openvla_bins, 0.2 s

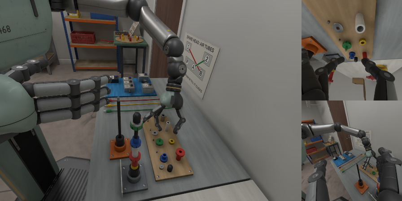R -151 -42 272, 38 -43 82, 90 39 -21, 126, tips 0 -75 145, 23 74 147, 0 74 147, -23 74 147. L 64 110 582, -16 99 4, 99 16 -5, 44, tips 0 35 145, 23 -102 129, 0 -26 147, -23 -102 129. Base. Camera 503, 9 -82 -56

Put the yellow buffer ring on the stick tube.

128 128 128 128 128 128 255 128 128 128 128 128 128 128 128 128 128 128 128 140 143 136 125 131 129 49 128 124 126 128 129 129 128 142 124 128 129 129 128 128 128
